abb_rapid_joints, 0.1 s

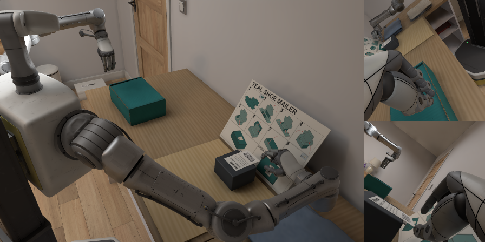R joints 20 56 9 58 138 -92 -84, 578 -501 113, 30 73 -61, 24 56 79, 12, tips 15 31 135, 16 70 136, 7 47 80, -11 43 71. L joints 76 76 -68 82 134 -90 -87, 599 396 222, -1 0 -100, 36 93 0, 0, tips 18 -45 134, 25 -55 135, 6 -54 135, -11 -55 131. Torso joints 698. Base. Camera -234 -761 857, 64 51 -57, 62 -78 0
T_ROB_R: MoveAbsJ [19.6,56.3,8.9,58.3,137.6,-92.3,-84.0], vmax, fine, tool0;
T_ROB_R: g_MoveTo 11.6;
T_ROB_R: Set_thumb [15.3,30.8,134.6];
T_ROB_R: Set_index [16.2,70.4,135.7];
T_ROB_R: Set_middle [6.8,46.9,80.1];
T_ROB_R: Set_ring [-10.8,43.5,71.3];
T_ROB_L: MoveAbsJ [75.5,75.7,-67.7,82.2,134.3,-90.4,-87.1], vmax, fine, tool0;
T_ROB_L: g_MoveTo 0.0;
T_ROB_L: Set_thumb [17.6,-44.9,133.7];
T_ROB_L: Set_index [25.5,-55.3,135.4];
T_ROB_L: Set_middle [6.4,-53.6,134.7];
T_ROB_L: Set_ring [-11.5,-55.4,131.4];
Set_torso [698.4];
Set_base [0.0,0.0,0.0];

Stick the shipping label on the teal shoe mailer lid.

T_ROB_R: MoveAbsJ [20.3,54.0,7.9,57.7,135.5,-91.3,-85.6], vmax, fine, tool0;
T_ROB_R: g_MoveTo 11.9;
T_ROB_R: Set_thumb [15.4,30.8,134.6];
T_ROB_R: Set_index [16.7,71.0,135.9];
T_ROB_R: Set_middle [6.7,46.9,80.0];
T_ROB_R: Set_ring [-10.8,43.3,72.2];
T_ROB_L: MoveAbsJ [75.5,75.9,-67.7,82.4,134.4,-90.4,-87.1], vmax, fine, tool0;
T_ROB_L: g_MoveTo 0.6;
T_ROB_L: Set_thumb [17.6,-48.7,132.5];
T_ROB_L: Set_index [25.0,-53.0,134.5];
T_ROB_L: Set_middle [6.3,-53.0,134.5];
T_ROB_L: Set_ring [-11.5,-55.3,131.4];
Set_base [0.0,0.2,0.0];
